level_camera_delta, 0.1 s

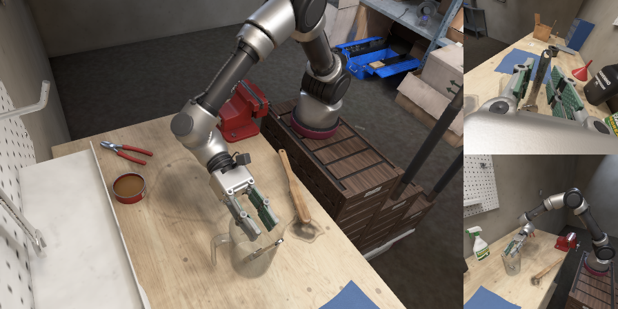R 95 609 386, 55 23 -81, -83 -1 -56, 34. Camera 1681, 4 72 69, 100 -6 0

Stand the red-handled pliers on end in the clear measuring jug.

R476484532504497503540
